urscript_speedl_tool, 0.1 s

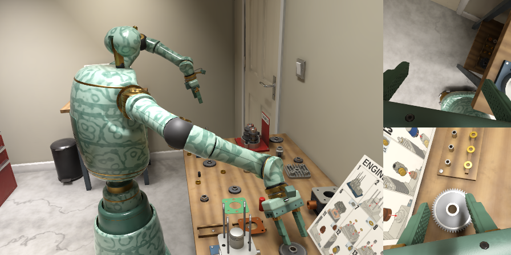R 262 630 690, 27 81 -52, -89 1 -46, 54. L 8 491 1693, 26 96 6, 23 0 -97, 110. Base. Camera 691, -2 37 93, 100 6 0

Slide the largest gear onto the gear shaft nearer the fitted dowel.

speedl(in_tool([-0.046, 0.009, 0.056, 0.00, 0.00, 0.00]), a=5) # right
rq_move(157) # right
speedl(in_tool([0.000, 0.000, 0.000, 0.00, 0.00, 0.00]), a=5) # left
rq_move(0) # left
set_base([0.000, 0.000, 0.00])
